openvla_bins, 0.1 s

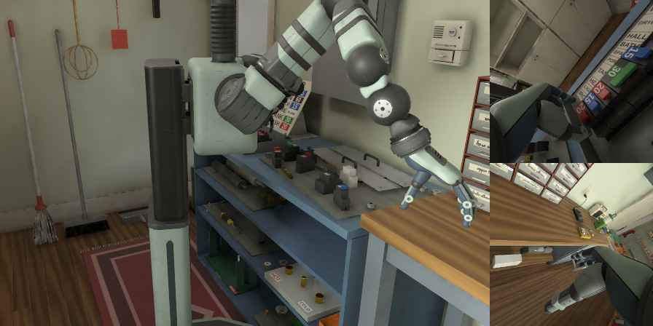R 326 82 728, -1 94 33, 88 17 -45, 81, tips 13 -10 103, 18 89 104, 3 90 105, -11 90 102. L 82 -139 1830, -1 94 34, 91 -14 40, 36, tips 12 -6 104, 13 -71 105, 5 -37 55, -9 -35 49. Base. Camera 566, 1 -94 -33

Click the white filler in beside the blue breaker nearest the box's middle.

128 128 128 128 128 128 255 128 128 128 128 128 128 128 128 128 128 128 128 139 129 112 128 143 133 125 128 127 128 128 129 128 128 128 130 128 129 129 128 128 128
